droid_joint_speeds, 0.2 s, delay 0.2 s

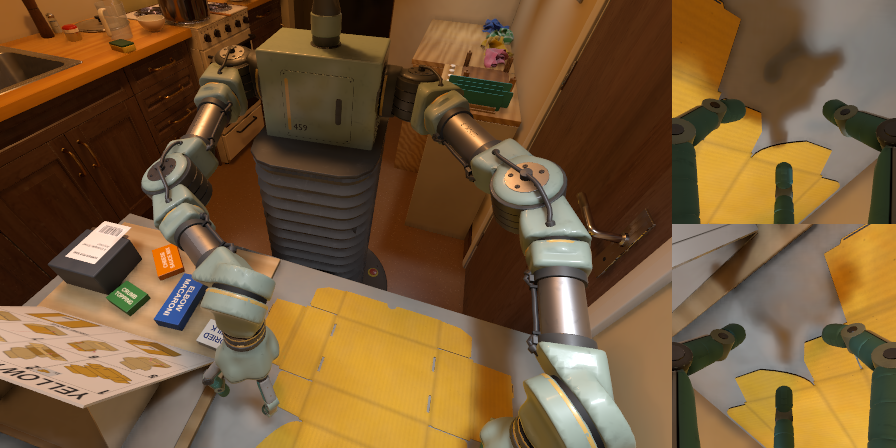R joints 79 -1 -76 55 99 -109 -26, 633 24 55, 17 -2 -99, -40 91 -9, 76, tips 0 -46 147, 40 23 147, -40 23 147. L joints 94 33 -121 38 -86 77 33, 680 413 56, 17 -2 -99, 58 81 9, 76, tips 0 46 146, 40 -23 146, -40 -23 146. Torso joints 298. Base. Camera 780 190 649, -68 -14 -72, -22 97 3

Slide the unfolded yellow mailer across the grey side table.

[0.00, 0.01, 0.00, 0.03, 0.01, -0.01, 0.02, 0.46, 0.000, 0.000, 0.000, 0.000, 0.000, 0.000, 0.000, 0.000, 0.000, 0.01, 0.01, 0.00, 0.03, -0.01, -0.01, 0.02, 0.46, 0.000, 0.000, 0.000, 0.000, 0.000, 0.000, 0.000, 0.000, 0.000, 0.000, 0.000, 0.000, 0.00]
